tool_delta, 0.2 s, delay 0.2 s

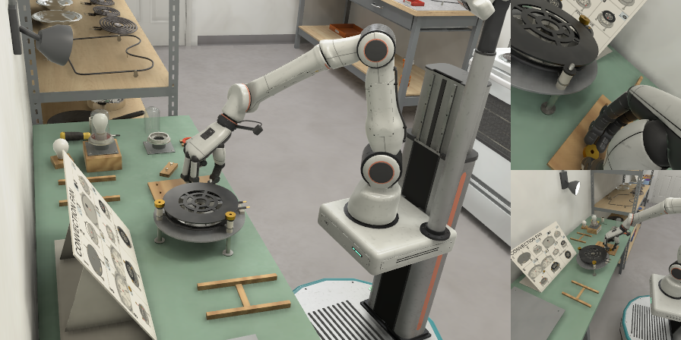R -82 889 1491, 2 100 -2, -86 1 -52, 17, tips 22 48 176, 34 87 178, 9 86 178, -14 59 81, -31 59 74. Base. Camera 919, 4 48 88, 100 -8 0

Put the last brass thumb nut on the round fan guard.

R500500482500500500485t500509498i499496499m500495498r500502498l500501498 B500500500
